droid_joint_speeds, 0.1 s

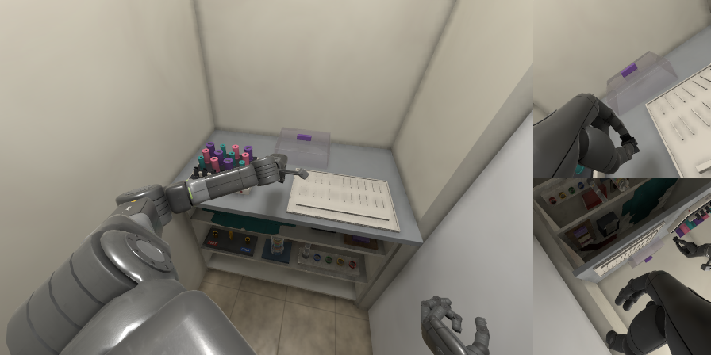R joints -11 13 -18 128 14 -38 -114, 433 -111 162, 99 -13 0, 12 90 -42, 37, tips 15 20 124, 23 73 126, 7 73 125, -10 40 66, -21 39 60. L joints 25 57 -31 98 11 -60 69, 543 450 128, 32 12 -94, -80 -50 -34, 2, tips 15 -34 124, 16 -59 125, 7 -44 63, -10 -43 56, -22 -42 51. Torso joints 397. Base. Head 44 41. Camera 51 61 657, 55 52 -65, 69 -72 0

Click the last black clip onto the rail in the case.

[0.00, 0.00, 0.00, 0.00, 0.01, 0.01, 0.00, 0.61, 0.000, 0.000, 0.000, 0.000, 0.000, 0.000, 0.000, 0.000, 0.000, 0.000, 0.000, 0.000, 0.000, 0.000, 0.000, -0.42, 0.58, 0.19, 0.02, 0.20, 0.39, 0.16, 1.00, 0.000, 0.000, 0.000, 0.000, 0.000, 0.000, 0.000, 0.000, 0.000, 0.000, 0.000, 0.000, 0.000, 0.000, 0.000, 0.001, 0.000, 0.000, 0.00, 0.00, 0.00]
